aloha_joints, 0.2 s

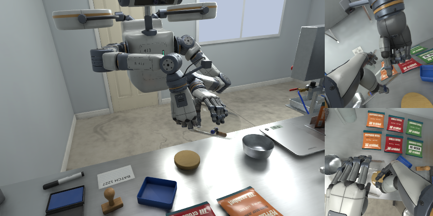R joints 94 17 -94 70 92 -73 80, 514 24 184, -37 42 -83, 83 -25 -50, 0, tips 12 39 124, 17 55 126, 6 44 74, -10 41 65, -21 39 59. L joints 37 31 -52 119 -10 -71 71, 530 60 181, 57 -17 -81, -82 -12 -55, 94, tips 15 4 124, 20 -108 120, 4 -102 126, -12 -103 123, -28 -105 101. Torso joints 678. Camera 1068 -239 526, -88 24 -42, 29 96 -6
[0.643, 0.544, -0.909, 2.070, -0.167, -1.241, 1.247, 0.98, 0.015, 0.004, 0.124, 0.020, -0.108, 0.120, 0.004, -0.102, 0.126, -0.012, -0.103, 0.123, -0.028, -0.105, 0.101, 1.649, 0.291, -1.639, 1.230, 1.605, -1.278, 1.401, 0.00, 0.012, 0.039, 0.124, 0.017, 0.055, 0.126, 0.006, 0.044, 0.074, -0.010, 0.041, 0.065, -0.021, 0.039, 0.059, 0.678]

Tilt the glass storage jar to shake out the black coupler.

[0.700, 0.522, -0.948, 2.070, -0.162, -1.331, 1.147, 0.82, 0.013, -0.028, 0.125, 0.021, -0.102, 0.121, 0.005, -0.080, 0.126, -0.012, -0.098, 0.124, -0.028, -0.105, 0.101, 1.601, 0.366, -1.597, 1.286, 1.621, -1.198, 1.384, 0.00, 0.013, 0.037, 0.124, 0.017, 0.057, 0.126, 0.006, 0.044, 0.074, -0.010, 0.040, 0.066, -0.021, 0.039, 0.060, 0.678]
